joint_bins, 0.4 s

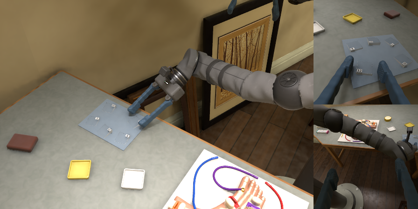R joints 4 53 21 137 -104 101 -59, 365 -222 286, 25 79 -56, 96 -29 2, 124. L joints 60 -18 -83 34 28 -95 -51, 731 -26 29, 74 46 -50, 53 -85 0, 54. Camera 681 645 753, -1 -71 -71, -100 2 0

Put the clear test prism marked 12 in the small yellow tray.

128 128 128 128 128 128 128 255 128 126 127 124 127 130 128 29
